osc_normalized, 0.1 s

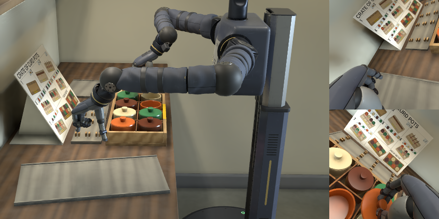R 408 -106 134, 0 0 -100, 100 8 0, 14, tips 15 32 124, 24 60 125, 6 62 125, -10 43 56, -22 42 51. L 542 452 151, 0 0 -100, -83 56 0, 66, tips 15 9 124, 15 -102 125, 6 -44 74, -10 -40 66, -21 -39 60. Base. Camera 327 1789 762, -1 -93 -37, -100 0 2

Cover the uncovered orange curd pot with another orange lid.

[-0.056, 0.120, -0.031, 0.000, 0.013, -0.021, 1.00, 0.000, 0.000, 0.000, 0.000, 0.000, 0.000, 0.000, 0.000, 0.000, 0.000, 0.000, 0.000, 0.000, 0.000, 0.000, 0.000, 0.000, 0.000, 0.000, 0.000, 0.000, -0.39, 0.000, 0.000, 0.000, 0.000, 0.000, 0.000, 0.000, 0.000, 0.000, 0.000, 0.000, 0.000, 0.000, 0.000, 0.000, 0.000, 0.000, 0.000]
